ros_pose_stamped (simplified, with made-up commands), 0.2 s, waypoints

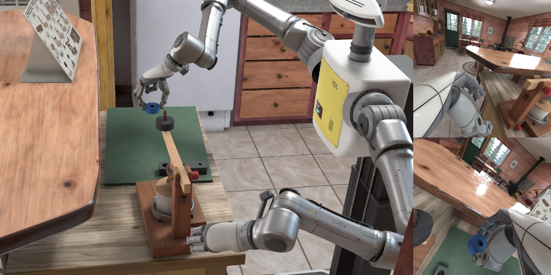R 648 -199 267, 0 0 -100, 98 -19 0, 39, tips 14 24 134, 26 79 135, 7 78 135, -11 47 60. L 562 404 220, 4 -71 -70, -100 -4 -1, 58, tips 13 -14 134, 25 -88 135, 7 -88 135, -12 -89 131. Base. Camera 812 1472 1163, -18 -84 -52, -98 18 5
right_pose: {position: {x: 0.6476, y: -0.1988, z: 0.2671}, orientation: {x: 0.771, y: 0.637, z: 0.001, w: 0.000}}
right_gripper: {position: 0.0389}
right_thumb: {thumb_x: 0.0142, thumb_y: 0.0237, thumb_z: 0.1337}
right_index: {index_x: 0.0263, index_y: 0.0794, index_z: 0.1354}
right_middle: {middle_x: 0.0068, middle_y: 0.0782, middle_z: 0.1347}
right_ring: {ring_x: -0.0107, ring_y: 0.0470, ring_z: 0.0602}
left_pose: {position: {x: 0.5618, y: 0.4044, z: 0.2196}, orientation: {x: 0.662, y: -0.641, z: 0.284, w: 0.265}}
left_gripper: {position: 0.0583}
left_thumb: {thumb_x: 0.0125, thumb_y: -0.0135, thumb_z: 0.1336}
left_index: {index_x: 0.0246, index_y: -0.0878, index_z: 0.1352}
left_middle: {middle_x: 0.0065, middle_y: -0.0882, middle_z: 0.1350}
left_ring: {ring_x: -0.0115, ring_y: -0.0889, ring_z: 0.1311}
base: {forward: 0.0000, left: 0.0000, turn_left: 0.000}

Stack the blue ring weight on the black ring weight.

right_pose: {position: {x: 0.6400, y: -0.1610, z: 0.3084}, orientation: {x: 0.770, y: 0.638, z: 0.000, w: -0.001}}
right_gripper: {position: 0.0243}
right_thumb: {thumb_x: 0.0173, thumb_y: 0.0560, thumb_z: 0.1235}
right_index: {index_x: 0.0237, index_y: 0.0612, index_z: 0.1306}
right_middle: {middle_x: 0.0065, middle_y: 0.0640, middle_z: 0.1302}
right_ring: {ring_x: -0.0106, ring_y: 0.0463, ring_z: 0.0605}
left_pose: {position: {x: 0.5617, y: 0.4048, z: 0.2196}, orientation: {x: 0.662, y: -0.641, z: 0.284, w: 0.265}}
left_gripper: {position: 0.0586}
left_thumb: {thumb_x: 0.0129, thumb_y: -0.0136, thumb_z: 0.1336}
left_index: {index_x: 0.0246, index_y: -0.0877, index_z: 0.1352}
left_middle: {middle_x: 0.0066, middle_y: -0.0881, middle_z: 0.1351}
left_ring: {ring_x: -0.0115, ring_y: -0.0888, ring_z: 0.1311}
base: {forward: 0.0000, left: 0.0001, turn_left: 0.000}
